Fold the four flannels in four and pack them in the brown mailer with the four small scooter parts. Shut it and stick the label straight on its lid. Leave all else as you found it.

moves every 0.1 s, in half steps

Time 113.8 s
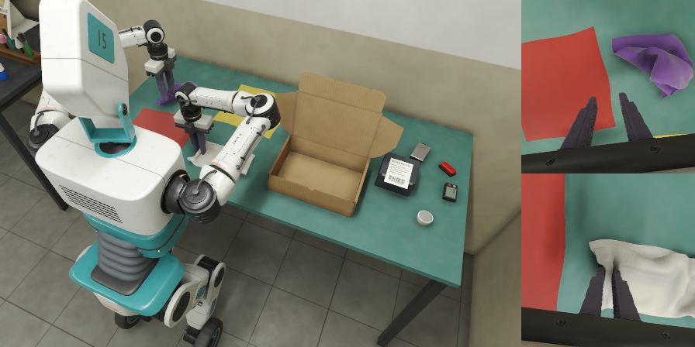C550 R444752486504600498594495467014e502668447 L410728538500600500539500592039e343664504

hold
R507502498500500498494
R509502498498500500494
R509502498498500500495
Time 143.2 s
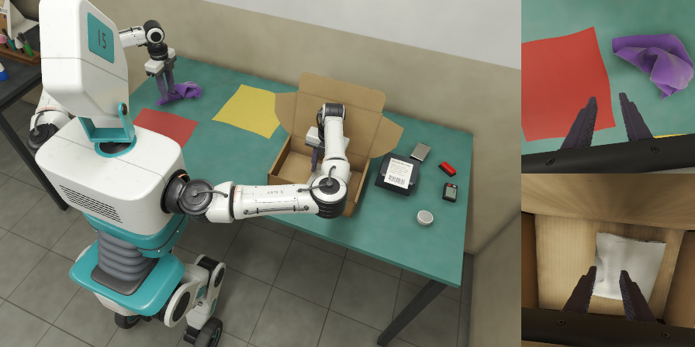C550 R552743454500600500590500457040e541675379 L410728538500600500539500592039e343664504

hold
R500500500
R498486500
R496462499500504500500
R490444500500506500500
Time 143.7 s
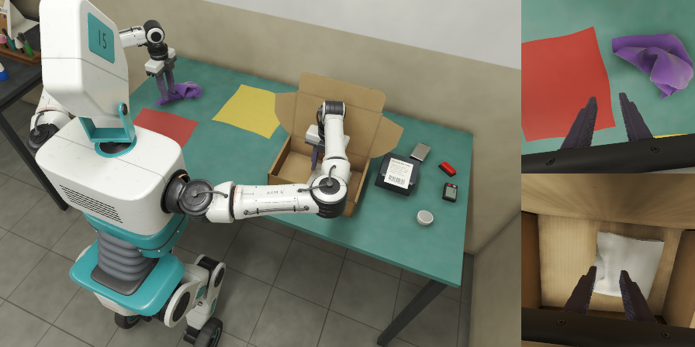C550 R552739454500600500590500456040e540674379 L410728538500600500539500592039e343664504

R486442499500506500500
R484446500500508500500
R481452502500508500500
R476462505498506501500
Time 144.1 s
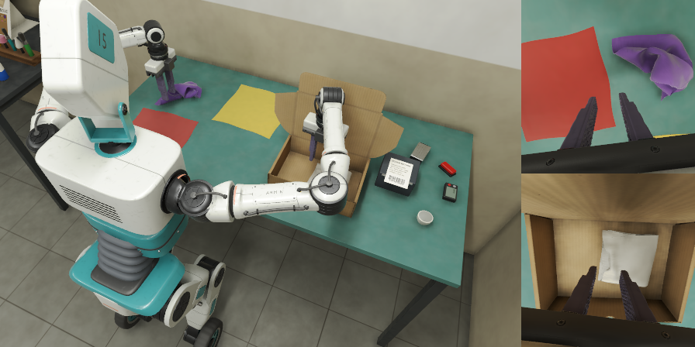C550 R548727454501600501587500451040e540672380 L410728538500600500539500592039e343664504

R476472507498506501500
R471480508500512500500
R465488508500520500500
R456494512500526500500
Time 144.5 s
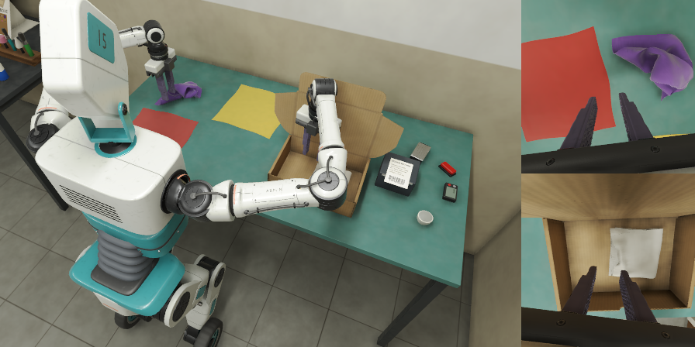C550 R542722455500600500582500443040e540670382 L410728538500600500539500592039e343664504

R444496518500528500500
R433496521500528500500
R424496525500528502500
R417496528500528502500e494480535
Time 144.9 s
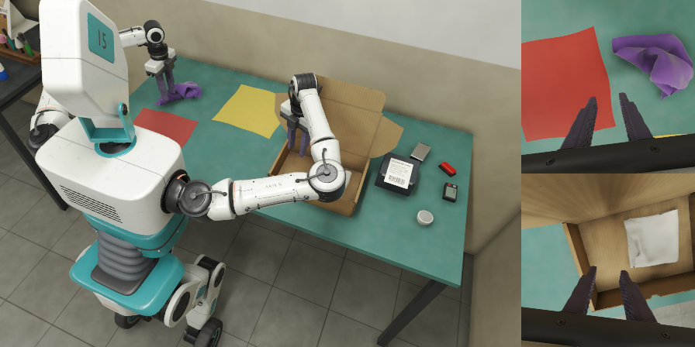C550 R528721460500600500568500427040e539668387 L410728538500600500539500592039e343664504

R413496529500528500500e490476541
R411496530502528500500e487476546 L498502500
R408498532501528502500 L495502497
R406498533500530502500 L487502493500498500500
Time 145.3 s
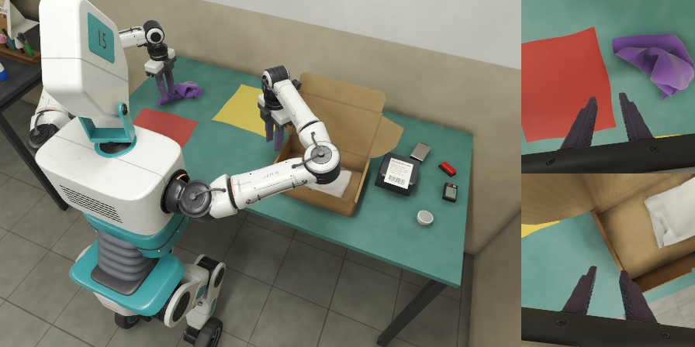C550 R509720466501600500551500414040e536663397 L409728538500600500539500592039e342664504

R406500531500530502500 L478506489
R412498532502528500500 L471508485500498500500
R417498530502528500500 L466510480
R421500528500526502500e469478554 L460512476500498500500
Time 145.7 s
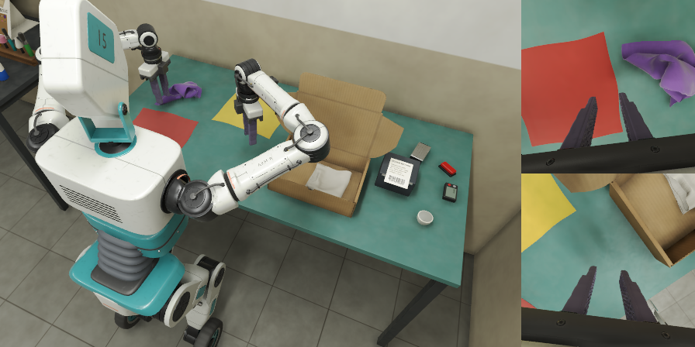C550 R489720473501600500531500405040e531659411 L403729534500600500538500592039e335665503

R426502527500522502500e465478551 L455514475
R428504526502518500500 L451514474
R430506525502518500500 L449514471498498500500e449504482
R430508526500518502500 L449514471
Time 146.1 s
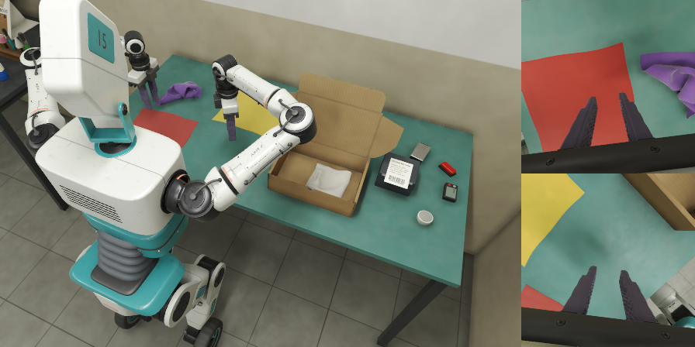C550 R473721479500600500516500401040e522655422 L393733529500600500537500593039e323667499

R430512526500518500500 L449514471500498500500
R430514526502518500500 L449516471500498502500
R432514525502516500500 L452514470
R432516525500516502500 L455514473498498501500
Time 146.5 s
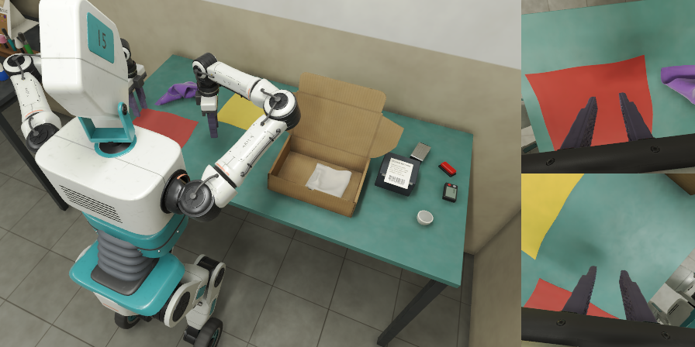C550 R458724484501600500503500400040e512654433 L382736522500600501536499593039e312669494

R432520527500518502500 L458514478
R432522527502518500500e445498540 L462512479500498500500
R434522525502518500500e444496536 L470508480
R434522525502518500500 L477506486
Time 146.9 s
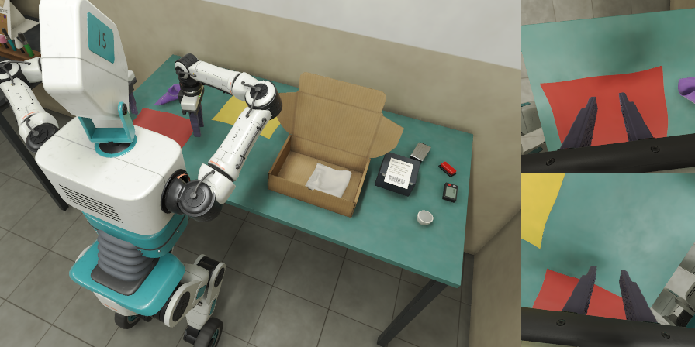C550 R443728490500600500489500401040e500654443 L374738518500600501534499594039e304672489

R436526526502516500500 L485504492498498501500
R436528526500516500500 L491504496
R436528526500518500500 L496502499500500500500
R436530526502518500500 L498500500
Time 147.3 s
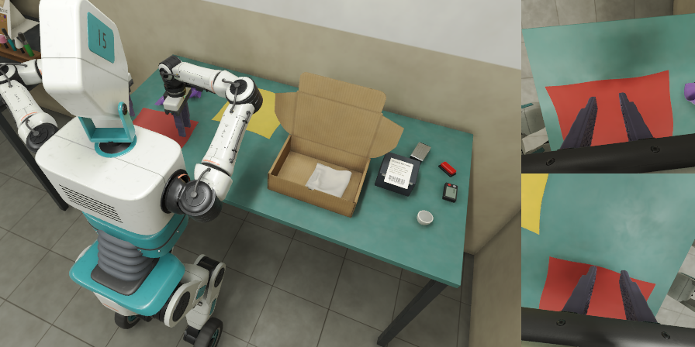C550 R429734496501600499476499403040e487657450 L371739516500600500534500594039e302673487

R436530526502518500500
R452524521502514500500
R477512511
hold
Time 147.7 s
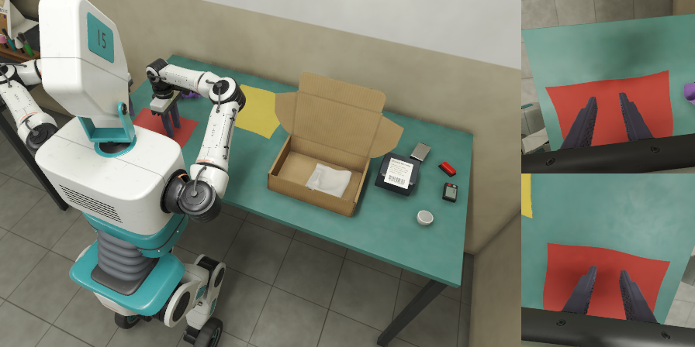C550 R418739500501600500466500406040e477661454 L371739516500600500534500594039e302673487

hold
hold
R500516500 L504518501
R500532500 L506534501
